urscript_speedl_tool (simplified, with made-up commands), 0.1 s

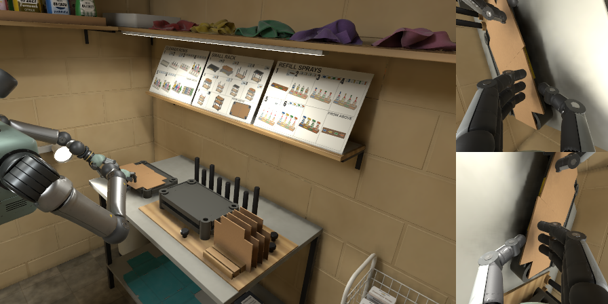R -469 775 1426, 12 65 75, 11 -76 65, 20, tips 0 -20 145, 23 18 147, 0 18 147, -23 18 146. L -586 776 1534, 74 66 15, -65 75 -13, 20, tips 0 20 145, 23 -18 146, 0 -18 147, -23 -18 147. Base. Camera 1619, 2 37 93, 100 -6 0

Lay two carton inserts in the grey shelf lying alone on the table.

right: speedl(in_tool([-0.014, 0.028, 0.030, 0.00, 0.00, 0.00]), a=5)
right: rq_move(213)
right: set_thumb([0.000, 0.000, 0.000])
right: set_index([0.000, 0.000, 0.000])
right: set_middle([0.000, 0.000, 0.000])
right: set_ring([0.000, 0.000, 0.000])
left: speedl(in_tool([-0.018, -0.029, 0.031, 0.00, 0.00, 0.00]), a=5)
left: rq_move(214)
left: set_thumb([0.000, 0.000, 0.000])
left: set_index([0.000, 0.000, 0.000])
left: set_middle([0.000, 0.000, 0.000])
left: set_ring([0.000, 0.000, 0.000])
set_base([0.000, 0.000, 0.00])
